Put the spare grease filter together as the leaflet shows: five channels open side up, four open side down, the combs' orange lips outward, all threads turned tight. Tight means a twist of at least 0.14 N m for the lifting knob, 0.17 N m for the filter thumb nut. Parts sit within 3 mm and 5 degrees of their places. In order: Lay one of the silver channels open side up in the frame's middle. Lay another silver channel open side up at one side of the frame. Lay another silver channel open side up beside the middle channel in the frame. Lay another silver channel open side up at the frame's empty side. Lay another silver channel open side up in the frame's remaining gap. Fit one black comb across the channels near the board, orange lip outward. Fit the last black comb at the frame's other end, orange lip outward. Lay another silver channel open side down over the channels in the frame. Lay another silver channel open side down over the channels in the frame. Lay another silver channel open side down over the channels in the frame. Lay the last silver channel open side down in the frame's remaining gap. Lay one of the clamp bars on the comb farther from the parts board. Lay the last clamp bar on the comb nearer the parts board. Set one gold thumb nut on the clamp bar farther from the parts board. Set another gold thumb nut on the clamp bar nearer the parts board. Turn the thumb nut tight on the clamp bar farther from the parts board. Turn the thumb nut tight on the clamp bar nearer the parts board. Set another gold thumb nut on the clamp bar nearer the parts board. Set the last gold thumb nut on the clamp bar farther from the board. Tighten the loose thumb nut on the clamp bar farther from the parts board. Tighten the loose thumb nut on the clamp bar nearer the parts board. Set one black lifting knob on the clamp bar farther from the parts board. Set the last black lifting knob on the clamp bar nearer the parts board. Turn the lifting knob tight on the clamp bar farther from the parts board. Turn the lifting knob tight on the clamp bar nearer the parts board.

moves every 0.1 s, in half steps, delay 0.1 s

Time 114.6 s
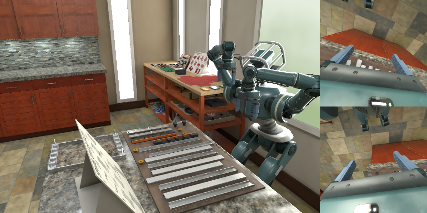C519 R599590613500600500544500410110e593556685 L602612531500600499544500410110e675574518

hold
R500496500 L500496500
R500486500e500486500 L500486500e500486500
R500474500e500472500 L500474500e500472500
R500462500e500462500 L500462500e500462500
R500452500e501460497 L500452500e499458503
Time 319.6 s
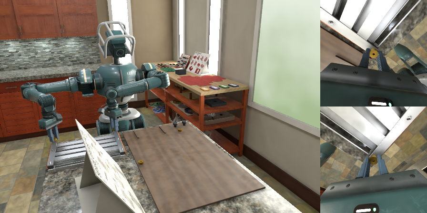C519 R354641533502600500456500410022e302588589 L429641560500600500437500578022e498577588

R502500499500608500500 L497498499500608500500
R502500499500608500500 L497498499500608500500
R502500499502608499500 L497498499500610500500
R502500499502608499500 L497498499500610500500
R502500499500608500500 L496498500500608500500
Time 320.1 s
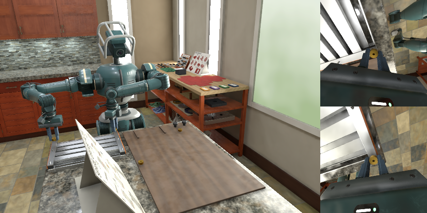C519 R354641533501600500401501489022e302588589 L429642559500600500533500595022e498579588

R502500499500608500500 L496498501500608500500
R502500499500608500500 L496498501500608500500
R500500500500608500500 L498498501500608500500
R500500500500608500500 L498498501500610500500
R500500500500610500500 L498498501500610500500
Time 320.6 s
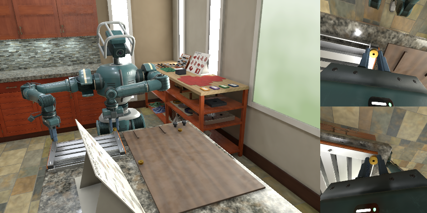C519 R354641533502600500437501578022e302588589 L429642559500600499597500524022e498581588

R500500500500610500500 L498498501502608499500
R500500500500608500500 L498498501502608499500
R500500500500608500500 L498498501500608500500
R500500500502602499500 L498498501500602500500
R500500500500564500500 L500498500500564500500
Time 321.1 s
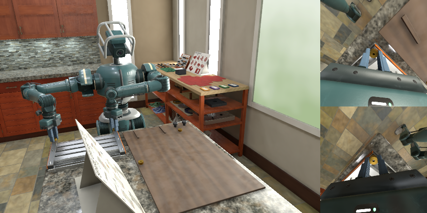C519 R354641533501600500532500595022e302588589 L429642559499600500572500431022e498583587

L500498500500524500500
R500500500500504500500
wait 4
L500496500
hold
hold
R500500500500500500514 L500496500500500500514
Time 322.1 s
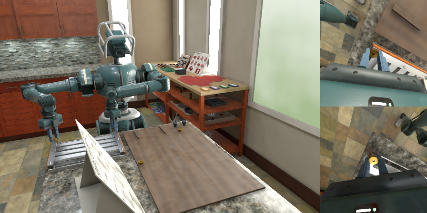C519 R354641533502600500550500587022e302588589 L429642559499600500557500418022e498583587

hold
hold
hold
R500500500500476500500 L500500500500476500500
R500500500500432500500 L500500500500432500500
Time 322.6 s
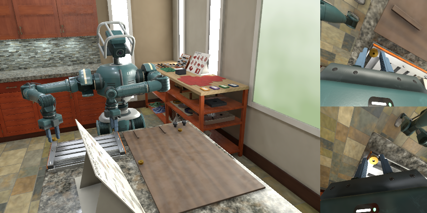C519 R354641533502600500550500587036e302588589 L429641559499600500557500418036e499583587

R500500500500402500500 L501500502500402500500
R500500500500394500500 L500500500500394500500
R500500500500392500500 L500500500500392500500
R500500500500392500500 L500500500500392500500
R500500500500392500500 L500500500500392500500
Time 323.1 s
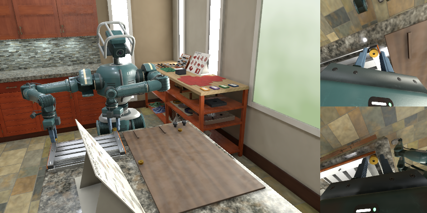C519 R354641533502600500470501595036e302588589 L429641559500600499599500487036e498582587

R500498500500392500500 L500500500500392500500
R500500500499392498500 L500500500501392502500
R500500500499390498500 L500500500501392502500
R500500500498392501500 L501500502500392500500
R500500500498392501500 L500500500500390500500
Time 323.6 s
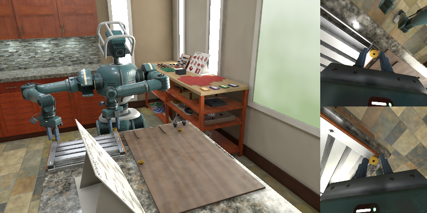C519 R354641533502600500403502525036e302588589 L429641559499600500565501576036e498581588

R500500500500392500500 L500500500500390500500
R500500500500392500500 L500500500500392500500
R500500500500392500500 L500500500498392501500
R500500500499390498500 L500500500498392501500
R500500500499392498500 L500500500500392500500
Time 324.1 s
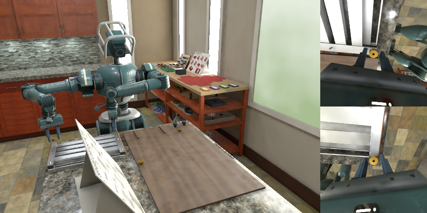C519 R354641533502600500427501432036e302589589 L429641559500600499469500595036e498580588

R500500500498392501500 L500500500500392500500
R500500500498392501500 L500500500500392500500
R500500500500392500500 L500500500501392502500
R500500500500392500500 L500500500501392502500
R500500500500390500500 L500500500500392500500
